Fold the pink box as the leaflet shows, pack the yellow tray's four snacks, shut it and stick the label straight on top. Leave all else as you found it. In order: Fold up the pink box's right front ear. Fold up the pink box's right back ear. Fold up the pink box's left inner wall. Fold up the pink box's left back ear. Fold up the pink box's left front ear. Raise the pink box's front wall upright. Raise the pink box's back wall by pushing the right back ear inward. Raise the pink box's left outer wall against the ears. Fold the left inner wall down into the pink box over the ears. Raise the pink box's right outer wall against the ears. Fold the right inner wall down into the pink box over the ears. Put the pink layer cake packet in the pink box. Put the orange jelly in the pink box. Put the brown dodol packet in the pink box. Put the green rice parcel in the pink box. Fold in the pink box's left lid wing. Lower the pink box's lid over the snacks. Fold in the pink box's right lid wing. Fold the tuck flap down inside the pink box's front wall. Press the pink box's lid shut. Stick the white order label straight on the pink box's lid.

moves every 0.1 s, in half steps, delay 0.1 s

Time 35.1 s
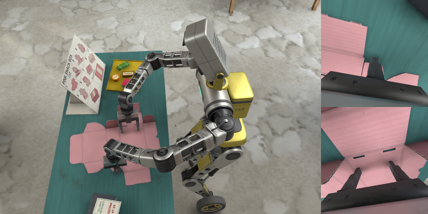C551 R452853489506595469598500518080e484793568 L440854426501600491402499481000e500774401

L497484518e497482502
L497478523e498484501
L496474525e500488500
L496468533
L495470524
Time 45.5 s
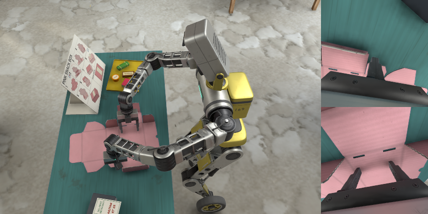C551 R452853489505595470598500517080e484793568 L441848428501600491402499482000e500770400

L495480535
L494478545
L493482546e487486524
L491492547
L490500550
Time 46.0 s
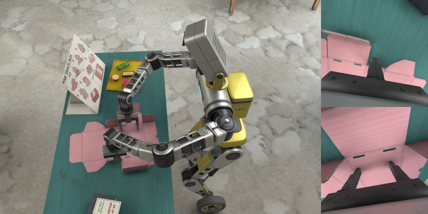C551 R452853489505595469598500517080e484793568 L440842437501600493402500483000e498767405

L490504553
L488510554
L488522551
L490534546
L491544536
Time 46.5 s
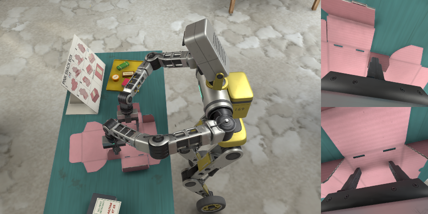C551 R452853489505595469598500517080e484793568 L438845450501600493402500483000e494771416

L494548525
L495532512
L500508500
L513472483
L531444465
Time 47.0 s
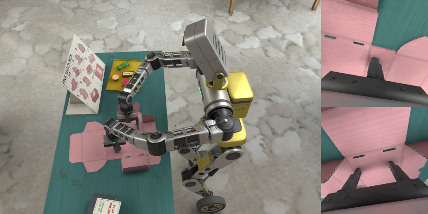C551 R452853489505595469598500517080e484793568 L438851455501600493401500483000e493772417

L552450455
L573478450
L585498454
L590504463e542478433
L592508475
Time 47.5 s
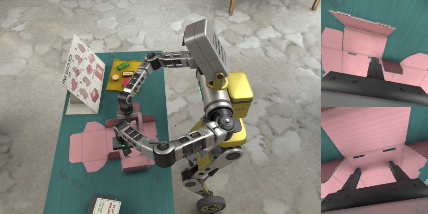C551 R452853489505595469598500517080e484793568 L458842442501600493402499483000e504763396

L594510481
L595514483
L588520480
L569542468
L545560459
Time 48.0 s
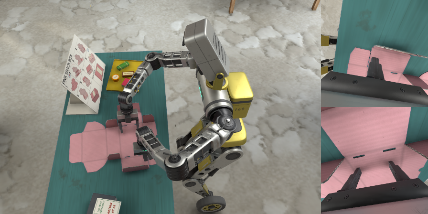C551 R452853489505595469598500517080e484793568 L481846438500600493402499483000e515764383

L524544470
hold
hold
L497502499
hold
hold
